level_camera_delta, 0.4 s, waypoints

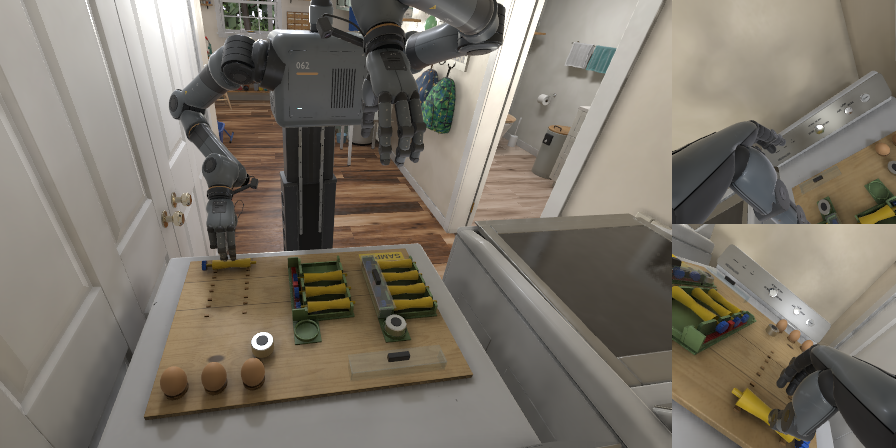R -249 557 694, 5 98 -19, 16 -20 -97, 30, tips 17 24 123, 26 70 125, 6 70 125, -13 40 67. L 79 187 530, 0 100 0, -27 0 96, 96, tips 17 13 122, 29 -106 123, 6 -107 125, -18 -107 121. Base. Camera 1546, 3 55 83, 100 -5 0

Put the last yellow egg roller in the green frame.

R499538502500499500501t500500500i500500500m500500500r500500500 L500500500 B500500500
